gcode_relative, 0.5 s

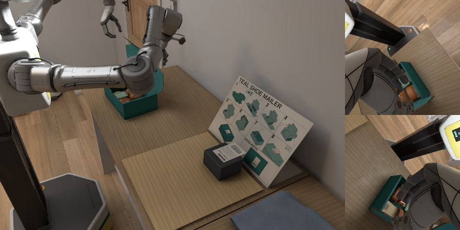R 623 -150 299, 32 35 -88, -95 4 -32, 34, tips 14 26 134, 25 76 135, 7 75 135, -11 77 132. L 562 306 330, 47 -18 -86, 88 18 45, 34, tips 14 -25 135, 25 -76 135, 6 -76 135, -11 -76 131. Base. Camera 143 -1246 857, 37 73 -57, 89 -45 0

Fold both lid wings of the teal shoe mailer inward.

T2 G91 G1 X22.1 Y2.9 Z-28.4 A-6.0 B6.3 C-1.3 S34.8
